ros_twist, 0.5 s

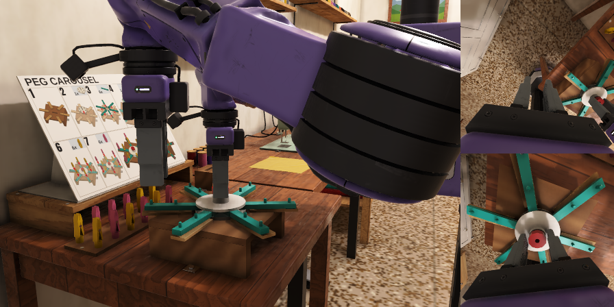R 379 115 120, -1 0 -100, 42 -91 -1, 41. L 353 376 217, 0 0 -100, 41 -91 0, 28. Base. Camera 69 793 346, 38 -90 -21, -92 -39 -1

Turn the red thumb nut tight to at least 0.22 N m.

right_twist: {linear: {x: 0.000, y: 0.000, z: 0.002}, angular: {x: 0.01, y: -0.01, z: 2.01}}
right_gripper: {position: 0.041}
left_twist: {linear: {x: 0.000, y: 0.000, z: 0.000}, angular: {x: 0.00, y: 0.00, z: 0.00}}
left_gripper: {position: 0.028}
cmd_vel: {linear: {x: 0.000, y: 0.000}, angular: {z: 0.000}}
